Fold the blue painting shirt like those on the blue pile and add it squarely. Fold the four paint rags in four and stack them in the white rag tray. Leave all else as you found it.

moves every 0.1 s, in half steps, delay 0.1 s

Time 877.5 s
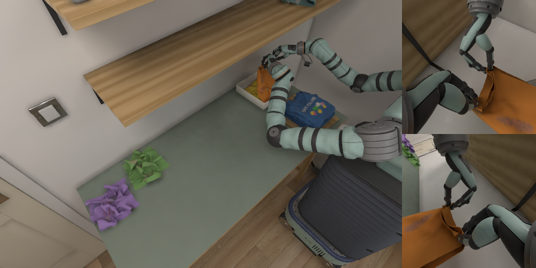C551 R580679515445576534419442499000t514525604i518538604m504538605e680693473 L566680502473575560498562422000t513472604i518461604m503458604e562679388

R482522524497502497500 L481522526
R482520524 L481522526497502497500
R482522524497500497500 L482522524497502497500
R482522524497502497500 L481524523497500497500
R482524524497502497500 L482524524495500496500
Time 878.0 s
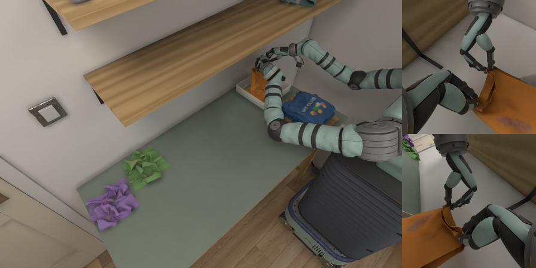C551 R574686522447579531417444502000t514525604i518538604m504538605e675688474 L560687510476578558499560420000t513472604i518461604m503458604e564676393

R482524521495502496500 L482524524495502496500
R482522521494502495500 L482524524495502496500
R485524521495502496500e480458515 L484524523495500496500
R486522520495502496500e478458513 L485522518495500496500
R489518519 L487518515495502496500
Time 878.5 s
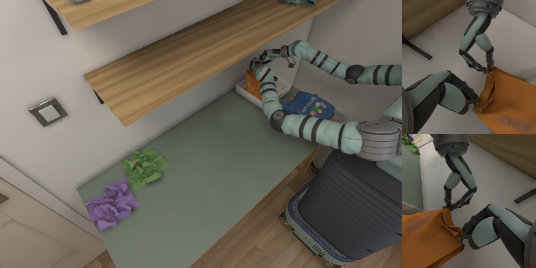C551 R569694529451582529415447505000t514525604i518537604m504538605e670679477 L554695517479581555500556417000t513472604i518461604m503458604e567669401

R491514514497500497500 L491514514
R495508506497500497500 L494508508497500497500
R501506496497502495500 L500504497494500498500
R507504488492502494500 L509502486491500495500
R514504483489502491500t500511497m500496498 L514506480489500491500e493484499
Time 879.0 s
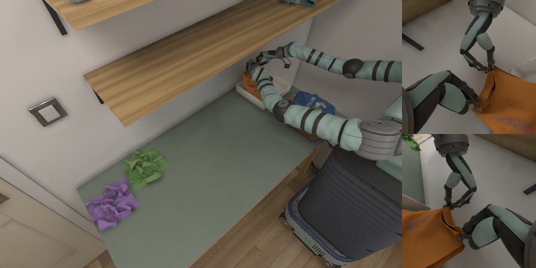C551 R566699532454585526413451508000t514525604i518537604m504538605e666674477 L552700520483584551501552415000t513472604i518461604m503458604e568664405

R518506479486502488500 L518510479486502488500e491482498
R521512475483502486500 L520510473480502486500e493488496
R522514471479502485500 L522510471479502485500
R520512470479502485500 L523510470479502485500
R522514471479502485500 L524512471479502485500
